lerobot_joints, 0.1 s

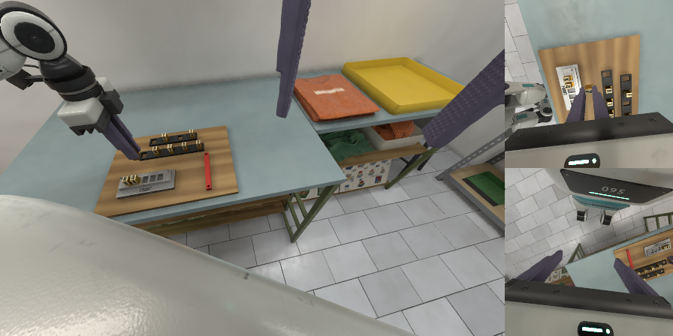R joints 143 17 -94 94 -39 98 -101, 303 -28 333, 0 0 -100, 0 100 0, 128. L joints -27 89 40 119 95 -101 -30, 335 427 96, 1 1 -100, 86 51 1, 16. Torso joints 269. Base. Camera 141 23 430, 58 19 -80, 31 -95 0
{"right_j1.pos": 142.8, "right_j2.pos": 17.4, "right_j3.pos": -93.9, "right_j4.pos": 93.8, "right_j5.pos": -38.7, "right_j6.pos": 98.3, "right_j7.pos": -101.4, "right_grip.pos": 100, "left_j1.pos": -27.0, "left_j2.pos": 88.7, "left_j3.pos": 39.9, "left_j4.pos": 119.5, "left_j5.pos": 94.8, "left_j6.pos": -101.4, "left_j7.pos": -30.2, "left_grip.pos": 13, "t1.pos": 268.7, "forward.pos": 0.0, "left.pos": 0.0, "turn_left.pos": 0.0}

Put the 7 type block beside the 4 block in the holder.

{"right_j1.pos": 142.8, "right_j2.pos": 17.3, "right_j3.pos": -93.9, "right_j4.pos": 93.8, "right_j5.pos": -38.7, "right_j6.pos": 98.3, "right_j7.pos": -101.4, "right_grip.pos": 100, "left_j1.pos": -25.7, "left_j2.pos": 85.0, "left_j3.pos": 40.5, "left_j4.pos": 128.0, "left_j5.pos": 95.5, "left_j6.pos": -104.3, "left_j7.pos": -23.4, "left_grip.pos": 0, "t1.pos": 268.8, "forward.pos": 0.2, "left.pos": 0.1, "turn_left.pos": 0.0}
